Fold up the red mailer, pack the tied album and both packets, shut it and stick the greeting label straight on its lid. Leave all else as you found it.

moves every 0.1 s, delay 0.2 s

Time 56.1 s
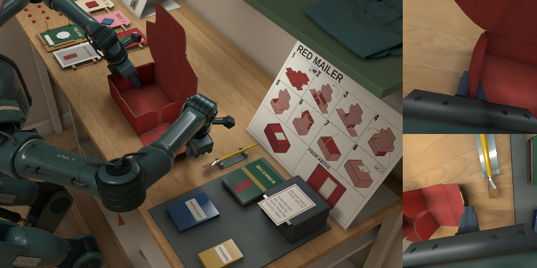C543 R491733479482592534545539419000e463675396 L449741562535592520549501413010e371670593

R492497516518500509500
R493502514516500509500
R494511511509500505500
R494518511502500501500
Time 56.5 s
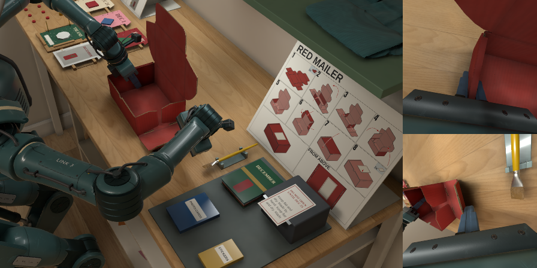C543 R487731485470578555538563432000e462680393 L449741562535592520549501413010e371670593

R495522509495499497500
R498520505490500495500
R499505504491502493500
R499489507495504491500e500487501 L502504500502499498500
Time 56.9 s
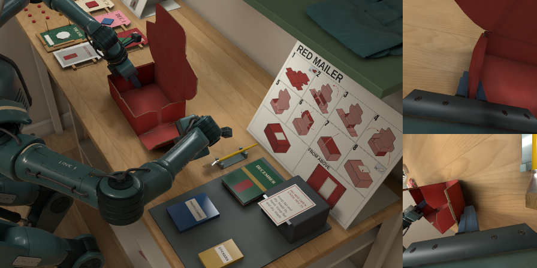C543 R486739489469578555538563432000e464681396 L449741562535592520549501413010e371670593

R497477511496505489500e498480499
R495471516496505487510
R492470521496506486500
R490473525496506484524
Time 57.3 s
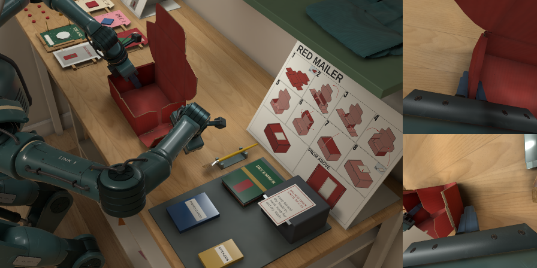C543 R484733492484585549542551425000e463674397 L449741562535592520548501412010e371670593

R489480528495505484500
R489486528493505484521
R489491526491504484500
R489495524491503484520
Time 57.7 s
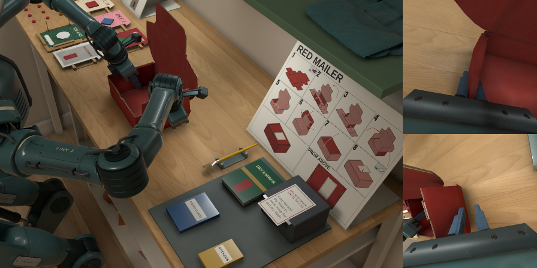C543 R480723502508589544546536419028e465665406 L449741562535592520549501413010e371670593

R489501522490502486500
R488505522490500489500
R491510517490500492500
R495513509490500495500e499492532
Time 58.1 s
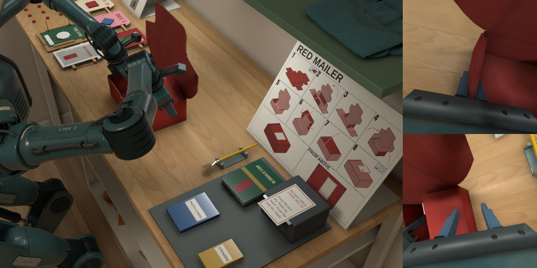C543 R476721511531590530548513413051e467656424 L449741562534592520549501413010e371670593

R498511504493500498500
R499507502
hold
hold
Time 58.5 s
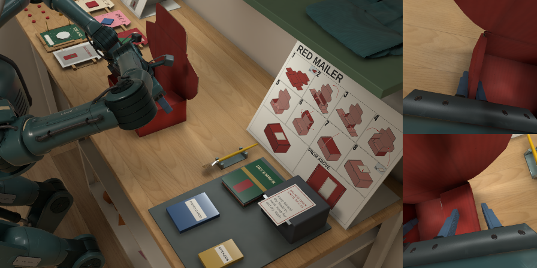C543 R473724516537590521549500413052e466654433 L449741562534592520549501413010e371670593

R499511503
R498518506500499500496
R499524504499499501500
R501528500498499502496
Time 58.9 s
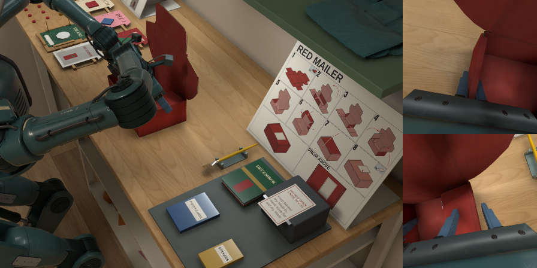C543 R473725517538590522549501413051e466655434 L449741562534592520549501413010e372670593

R502530497
R502526498499500501494
R501520498
R500518499500500500497
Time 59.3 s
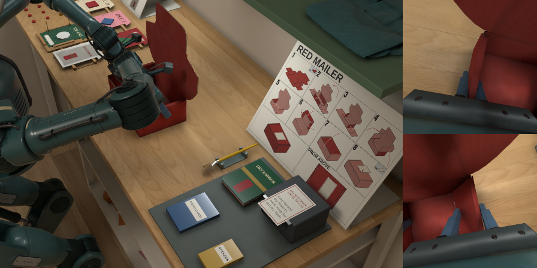C543 R473734517537590521550500413040e468659436 L449741562534592520549501413010e371670593

R502513497
R503506496500500501490
R504501494
R503498495
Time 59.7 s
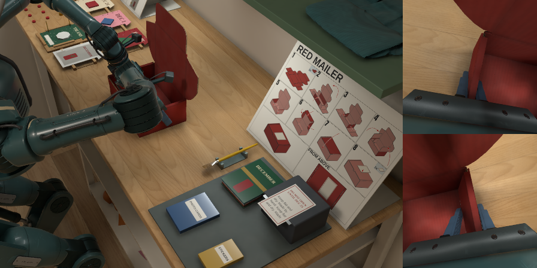C543 R474739516538590521549500413032e468661436 L449741562534592520549501413010e371670593

R503498496
hold
hold
R502499498499500500490
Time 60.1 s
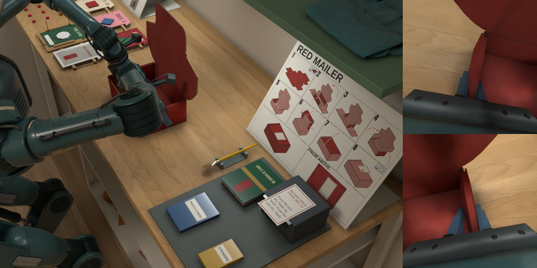C543 R474739515536591522550501413027e469662434 L450740561535591520549500413010e372670593

R502499498499500500490
R502499498499500499490
R501500500499500499490
R500500500499500499490
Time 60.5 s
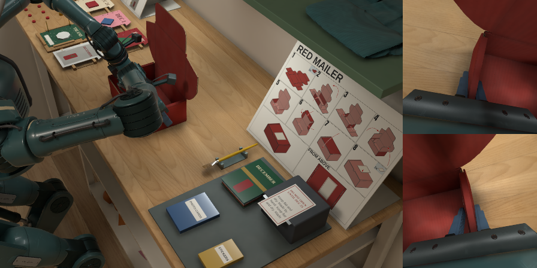C543 R475739514536591522549501413019e469661433 L449741562535591520549500413010e372670593

R499500501499500500492
hold
hold
hold
